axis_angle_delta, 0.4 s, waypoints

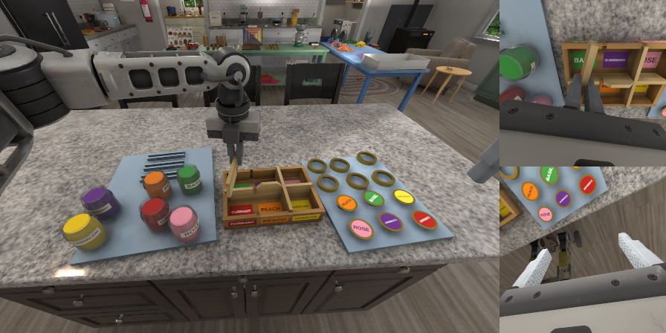R 357 -330 248, 0 0 -100, 0 -100 0, 110. L 481 104 122, 0 0 -100, 3 -100 0, 7. Base. Head 9 42. Camera 123 13 427, 74 12 -67, 15 -99 0

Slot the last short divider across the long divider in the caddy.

left position: -0.6 -4.5 -1.7; rotation: 0.01 0.00 1.00 12.8; gripper: 0.0
base: 0.0 0.0 0.0
head: 0.1 0.0
